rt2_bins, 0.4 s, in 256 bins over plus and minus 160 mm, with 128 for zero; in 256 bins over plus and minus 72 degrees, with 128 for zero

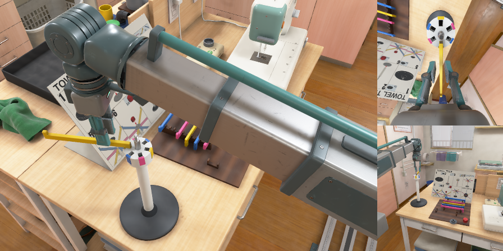R 719 42 308, 0 0 -100, -36 93 0, 20. Camera 360 331 808, 33 -58 -74, -87 -50 0

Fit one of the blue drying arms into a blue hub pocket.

0 137 76 116 128 128 150 210
